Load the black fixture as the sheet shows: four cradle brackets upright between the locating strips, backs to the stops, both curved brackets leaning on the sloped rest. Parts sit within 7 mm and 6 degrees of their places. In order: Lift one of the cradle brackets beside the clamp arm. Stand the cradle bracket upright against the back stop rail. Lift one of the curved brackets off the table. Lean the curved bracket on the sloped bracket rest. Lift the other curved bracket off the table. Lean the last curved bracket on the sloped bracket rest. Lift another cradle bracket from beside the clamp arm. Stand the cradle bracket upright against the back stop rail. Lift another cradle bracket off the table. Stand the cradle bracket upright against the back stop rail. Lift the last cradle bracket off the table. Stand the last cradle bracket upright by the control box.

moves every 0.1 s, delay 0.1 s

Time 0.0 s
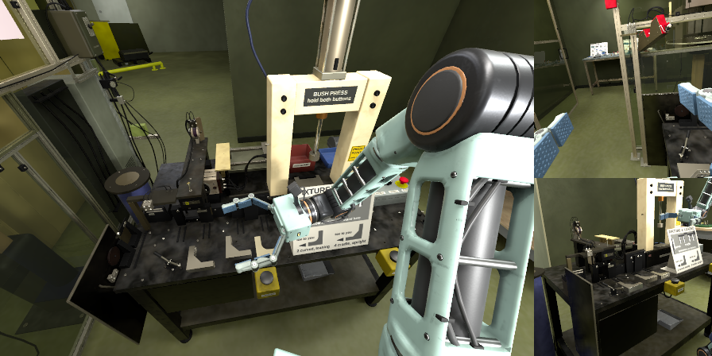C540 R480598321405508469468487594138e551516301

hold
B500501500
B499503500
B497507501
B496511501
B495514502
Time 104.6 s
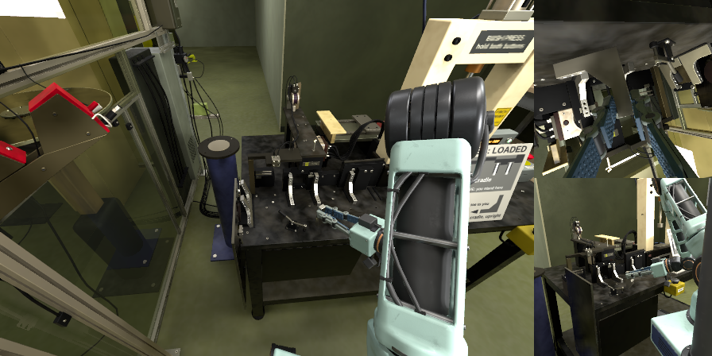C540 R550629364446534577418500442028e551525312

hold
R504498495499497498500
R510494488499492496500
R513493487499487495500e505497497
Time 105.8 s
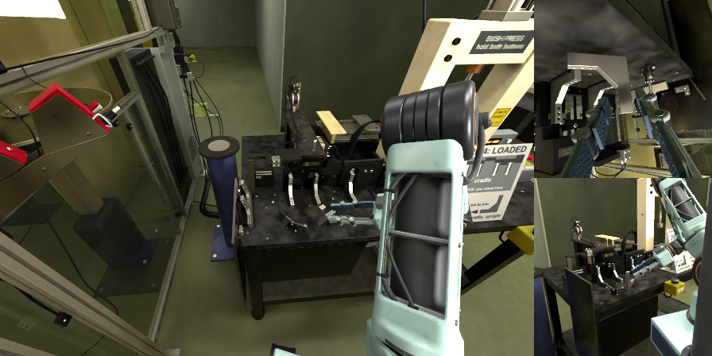C540 R558627363425553539460511409038e552527314

R501503508499483493500
R501504509499483493500
R500504510499483492500
R500504510499483492500e492513512
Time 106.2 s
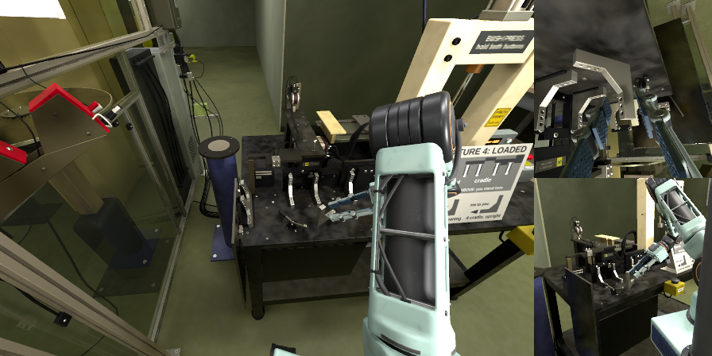C540 R559628366424562518487512402038e551532318

R500503510499484492500e492514512
R501503510499484493500
R501503510499483493500
R502503510499483492500
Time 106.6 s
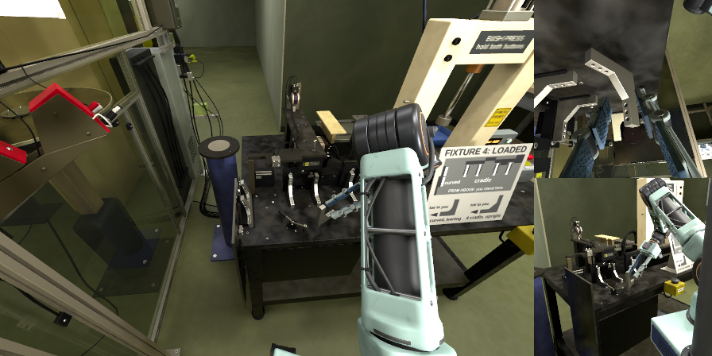C540 R559629371430571497514510401038e548538323

R502503510499483492500
R503502509499483493500
R503503509499484493500
R502504507499484493500
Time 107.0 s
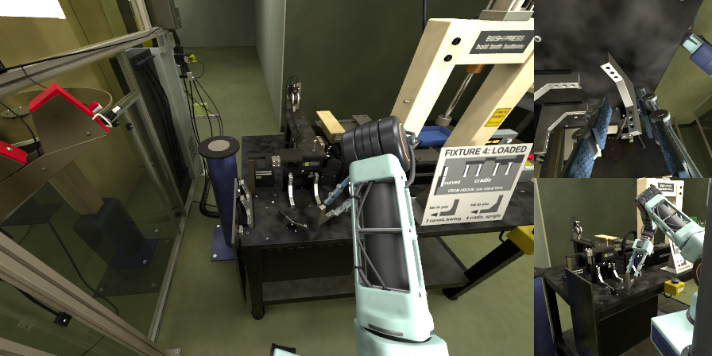C540 R560630376444579477543504410038e546546329

R500506504499485493500
R498505502499489495500
hold
hold
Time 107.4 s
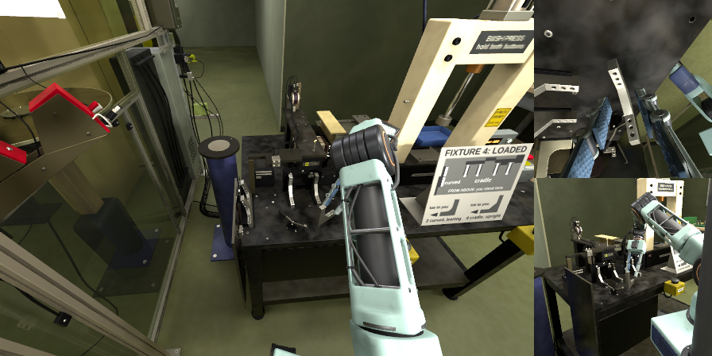C540 R560632377454582467557499418038e544550331

hold
hold
R494511496500499500500
R487520492
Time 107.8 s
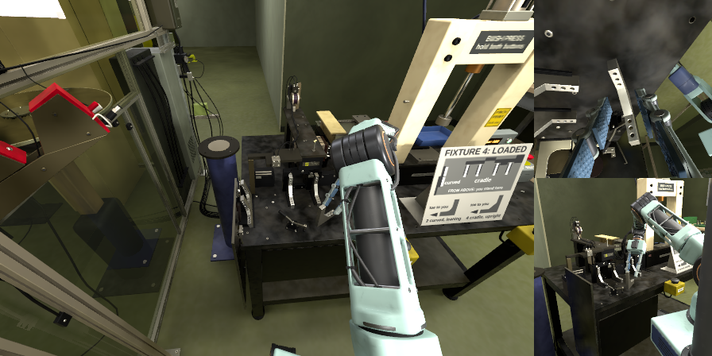C540 R560633377454582467557499418038e543550331

R486520491500499500500
R491514493
R496508497
hold
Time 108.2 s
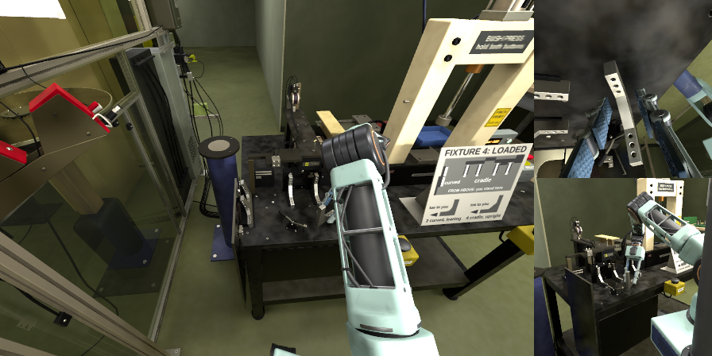C540 R555640373454582467558499418038e539550331

hold
R500500500500500500462
hold
hold
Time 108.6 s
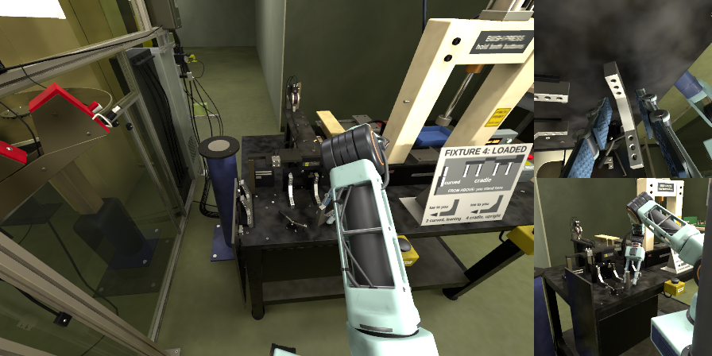C540 R555641373454582467558499418034e539550331

hold
hold
hold
R500498500500501500500
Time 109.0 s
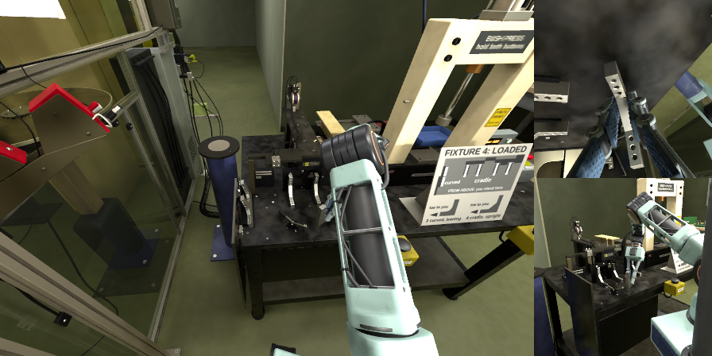C540 R555641373454582467558499418014e539550331

R501489501500507500500
R504480502500514500500
R510481504500518500500
R515488506500519500500
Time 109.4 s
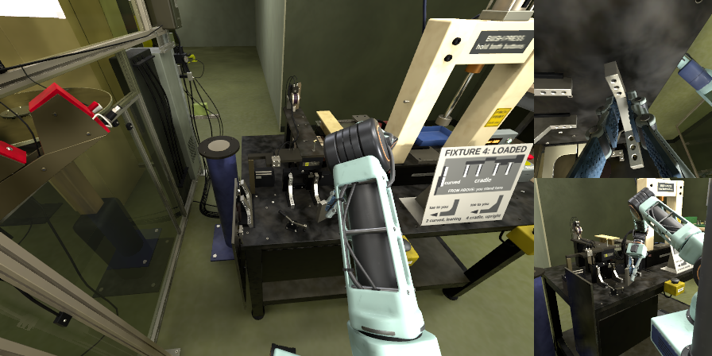C540 R556635374450583474546499411013e539546329

R520494507500519500500
R522496508500518500500
R523498508500519500500
R522499508500519500500
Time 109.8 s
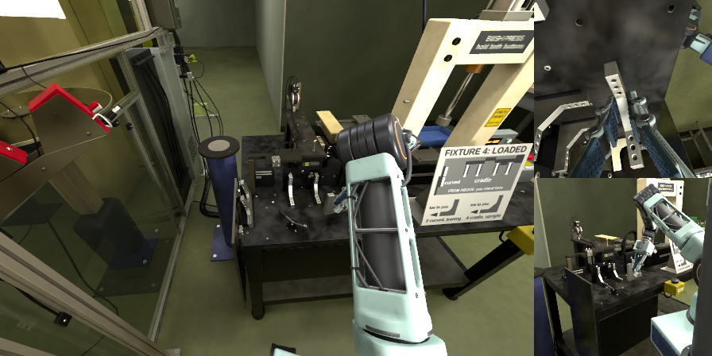C540 R565633377445583489519499402013e544543327

R522499508500519500500
R522500508500519500500
R521499508500519500500
R520499508501519500500
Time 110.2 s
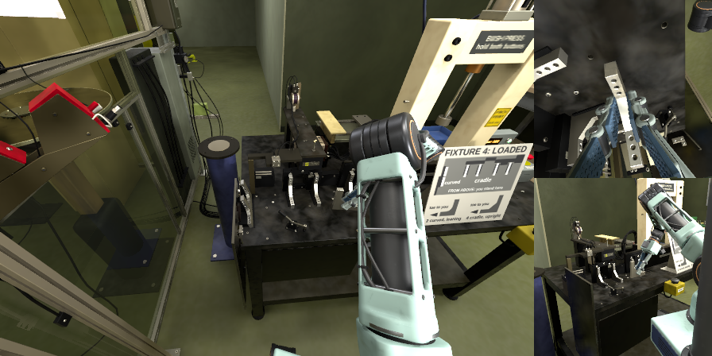C540 R574633381444582505490499401013e549543326

R519499507500518500500
R520498507500518500500
R519498507500519500500
R519498507500519500500
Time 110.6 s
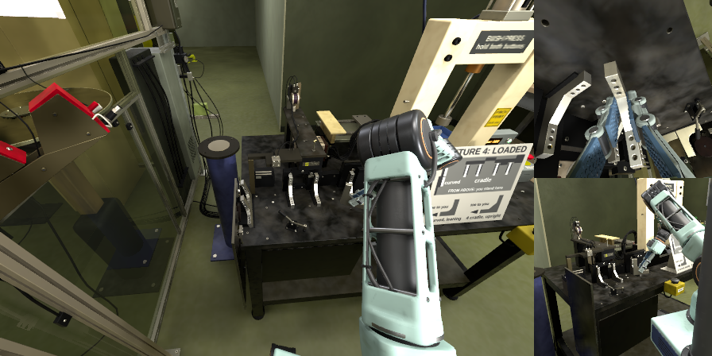C540 R583632384447582521462500407013e552541325

R519499507500518500500e497497498
R520499508500518499500
R520499508500519499500
R520499508500519500500
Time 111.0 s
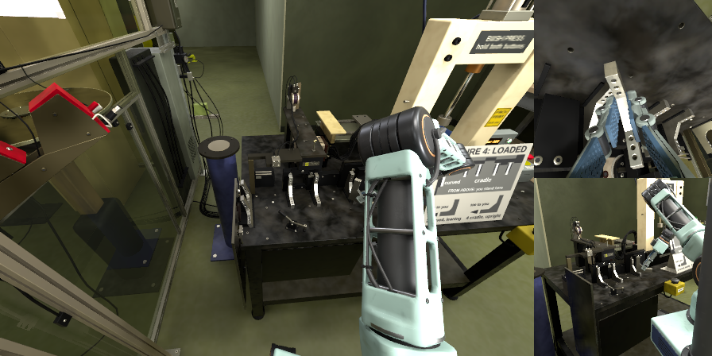C540 R591632387456582535438500421013e552539324

R521499509500519500500
R522499510500519500500
R521499510501518500500
R522499510501518500500
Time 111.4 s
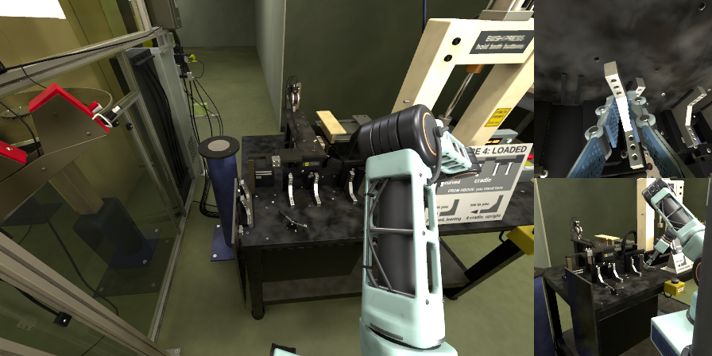C540 R601632391467582546418500442013e551538323

R523500511500519499500
R522501511500519499500
R519502512500519500500
R516504512500519500500
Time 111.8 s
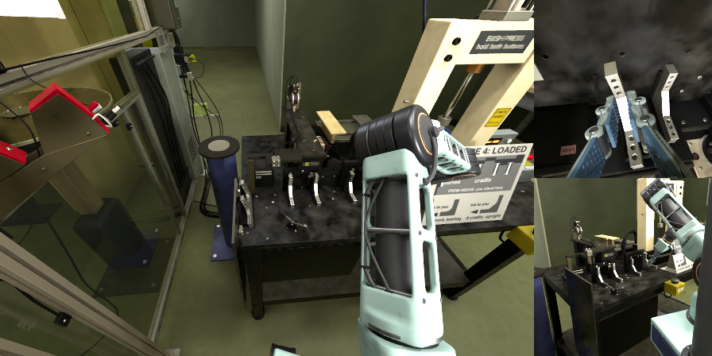C540 R610632396481582554406500467013e550539324

R510507514500518500500
R504509513500515499500e484507506
R501506508500509499500
hold
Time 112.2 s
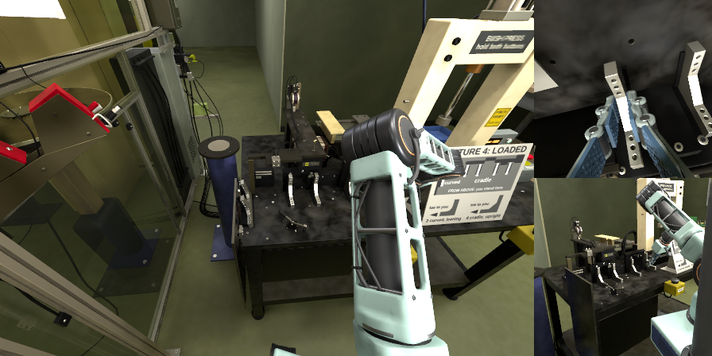C540 R614635402495582557400500491013e546541326

hold
hold
R499502504
R499504507
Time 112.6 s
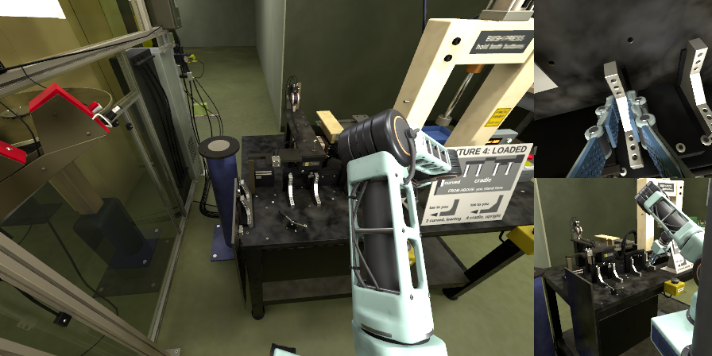C540 R614635402496582557400501492013e545541326

R499507507
R500508504
R500508503501501500500
R500507502
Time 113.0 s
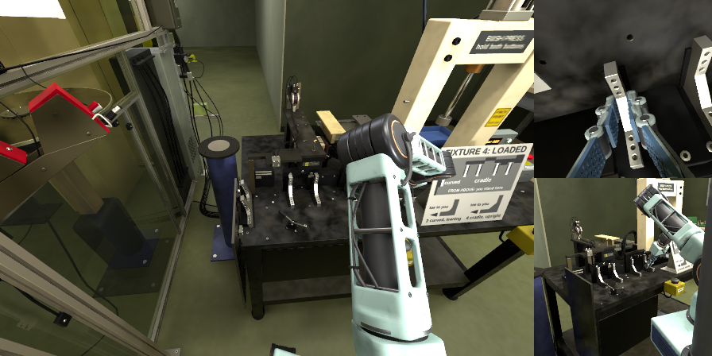C540 R613638405496582557400500492013e545544327

R500505503
R500502504
R500500503
hold
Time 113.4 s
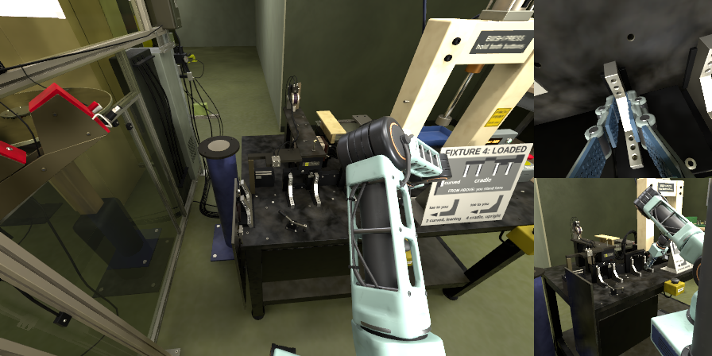C540 R613640406496582557400501493013e546545328

hold
R500500500500500500510
hold
hold
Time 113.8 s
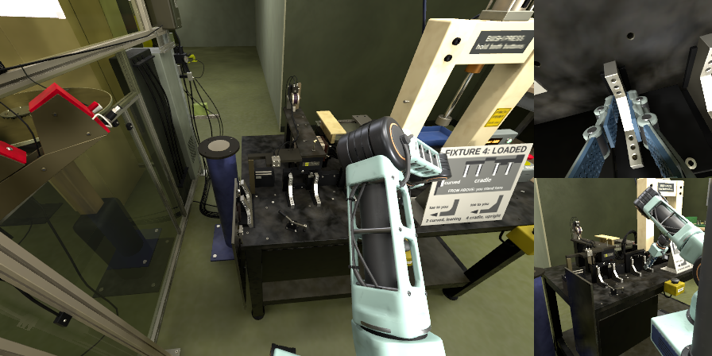C540 R613640406496582557400501493022e546546328

hold
R500498499
R500490493
R500480486
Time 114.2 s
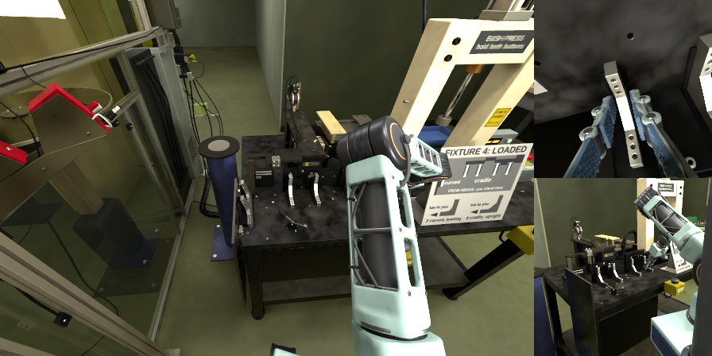C540 R613640406496582557400501493024e546545328

R499470480
R497466477
R488465477e484474481
R481467478
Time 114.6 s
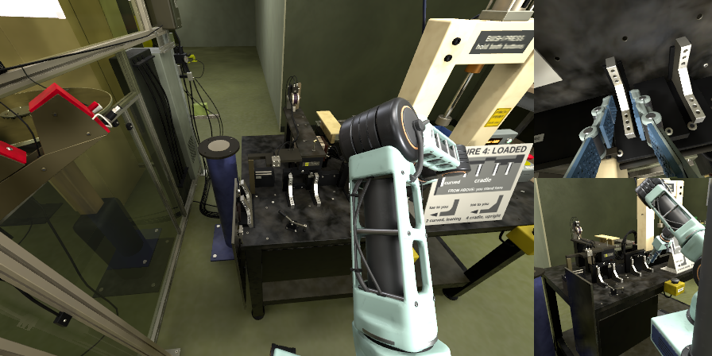C540 R611625396496581558400501493024e541533320

R479472481
R483478485
R487484489
R490488492
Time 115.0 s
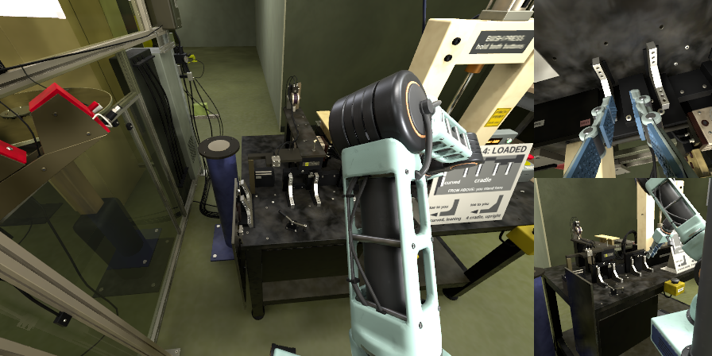C540 R604615389497582558400501493024e535525313

R494493496
hold
hold
hold
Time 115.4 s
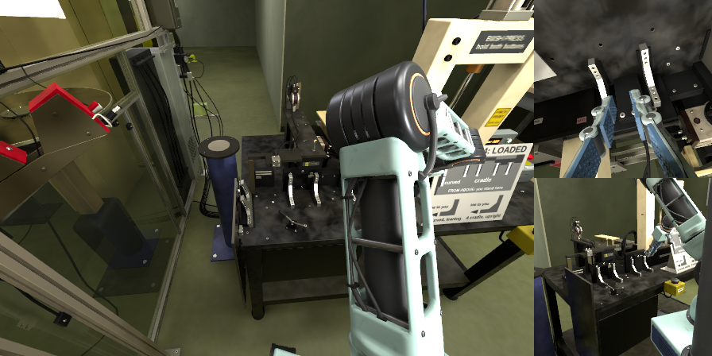C540 R602613388496582557400501493024e533522309

hold
hold
hold
hold
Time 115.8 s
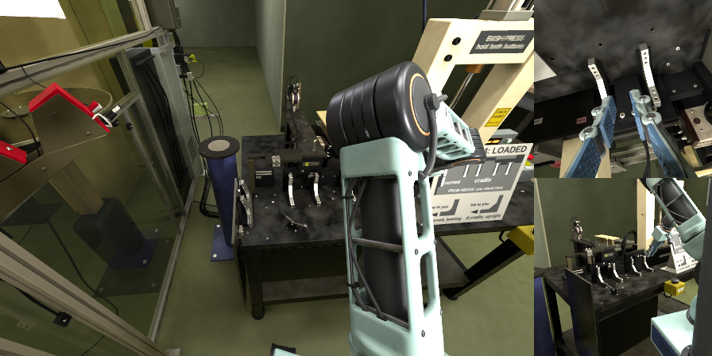C540 R602613388496582557400500493024e533522310

hold
hold
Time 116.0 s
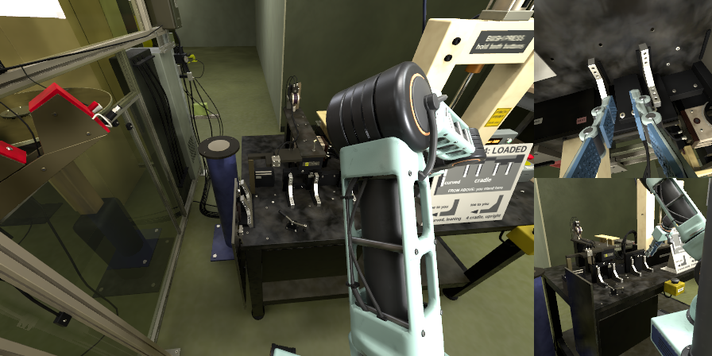C540 R602613388496582557400500493024e533522310

hold
hold
hold
hold
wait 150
done
